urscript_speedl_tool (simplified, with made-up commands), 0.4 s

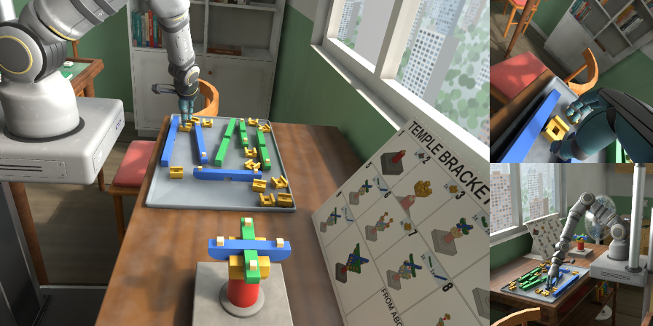R -139 450 992, 0 100 0, 5 0 100, 41, tips 13 13 104, 20 66 105, 6 66 105. Base. Camera 493, 5 51 86, 100 -10 0

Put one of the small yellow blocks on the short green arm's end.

speedl(in_tool([0.000, 0.000, 0.028, 0.00, 0.00, 0.00]), a=5)
rq_move(173)
set_thumb([0.000, 0.015, 0.000])
set_index([0.000, -0.017, 0.000])
set_middle([-0.001, -0.017, 0.000])
set_base([0.000, 0.000, 0.000])
